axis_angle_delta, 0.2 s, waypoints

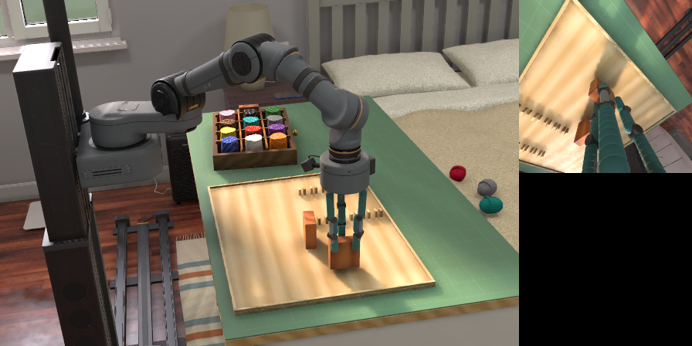R 517 -406 82, 0 1 -100, -9 -100 -1, 37. Base. Camera 158 -1614 861, 14 89 -44, 98 -18 -5

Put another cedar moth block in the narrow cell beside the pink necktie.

position: -0.2 0.7 3.2; gripper: 3.0
